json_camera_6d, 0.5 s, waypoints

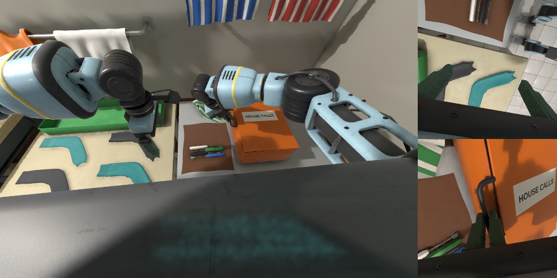R 95 -95 639, 56 40 73, 82 -38 -43, 8. L -165 -11 445, 0 54 84, 10 84 -53, 110. Base. Head -6 57. Camera 1393, 0 -54 -84
{"right": {"position": [0.095, -0.095, 0.639], "rotation": [-0.103, -0.835, 0.541, 0.822, -0.378, -0.426], "gripper": 0.008}, "left": {"position": [-0.165, -0.011, 0.445], "rotation": [0.995, -0.084, 0.053, 0.099, 0.840, -0.533], "gripper": 0.110}, "base": [0.000, 0.000, 0.000], "head": [-0.101, 0.999]}

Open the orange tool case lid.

{"right": {"position": [0.100, -0.123, 0.597], "rotation": [-0.116, -0.826, 0.552, 0.854, -0.367, -0.369], "gripper": 0.005}, "left": {"position": [-0.165, -0.010, 0.444], "rotation": [0.995, -0.084, 0.053, 0.099, 0.840, -0.533], "gripper": 0.110}, "base": [0.000, 0.000, -0.001], "head": [-0.101, 0.999]}
